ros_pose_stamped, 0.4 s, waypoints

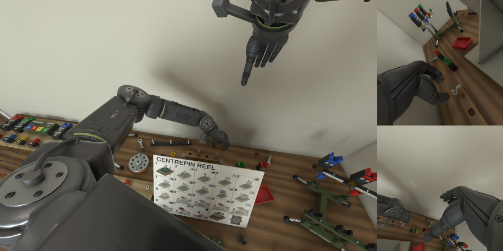R 472 58 1410, 0 0 -100, 100 0 0, 81, tips 13 -10 103, 18 89 104, 3 90 105, -11 90 102, -24 88 86. L 525 77 962, -1 1 -100, -33 94 1, 29, tips 12 -18 104, 20 -60 105, 6 -60 105, -8 -34 55, -18 -33 50. Base. Head 28 50. Camera 123 37 1585, 56 30 -77, 47 -88 0
right_pose: {position: {x: 0.4718, y: 0.0582, z: 1.4095}, orientation: {x: -0.707, y: -0.707, z: 0.001, w: 0.001}}
right_gripper: {position: 0.0806}
right_thumb: {thumb_x: 0.0125, thumb_y: -0.0104, thumb_z: 0.1033}
right_index: {index_x: 0.0178, index_y: 0.0890, index_z: 0.1043}
right_middle: {middle_x: 0.0033, middle_y: 0.0896, middle_z: 0.1053}
right_ring: {ring_x: -0.0106, ring_y: 0.0899, ring_z: 0.1022}
right_little: {little_x: -0.0237, little_y: 0.0878, little_z: 0.0858}
left_pose: {position: {x: 0.5247, y: 0.0773, z: 0.9623}, orientation: {x: 0.167, y: -0.986, z: -0.003, w: 0.004}}
left_gripper: {position: 0.0293}
left_thumb: {thumb_x: 0.0121, thumb_y: -0.0182, thumb_z: 0.1042}
left_index: {index_x: 0.0200, index_y: -0.0599, index_z: 0.1051}
left_middle: {middle_x: 0.0055, middle_y: -0.0605, middle_z: 0.1052}
left_ring: {ring_x: -0.0084, ring_y: -0.0339, ring_z: 0.0553}
left_little: {little_x: -0.0180, little_y: -0.0325, little_z: 0.0502}
base: {forward: 0.0000, left: 0.0000, turn_left: 0.000}
head: {pan: 0.493, tilt: 0.873}

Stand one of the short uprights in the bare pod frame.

right_pose: {position: {x: 0.4712, y: 0.0587, z: 1.4096}, orientation: {x: -0.707, y: -0.707, z: 0.001, w: 0.001}}
left_pose: {position: {x: 0.5235, y: 0.0761, z: 0.8866}, orientation: {x: 0.162, y: -0.987, z: -0.001, w: 0.001}}
left_gripper: {position: 0.0292}
left_thumb: {thumb_x: 0.0122, thumb_y: -0.0180, thumb_z: 0.1042}
left_middle: {middle_x: 0.0055, middle_y: -0.0597, middle_z: 0.1051}
left_ring: {ring_x: -0.0084, ring_y: -0.0340, ring_z: 0.0552}
left_little: {little_x: -0.0179, little_y: -0.0325, little_z: 0.0503}
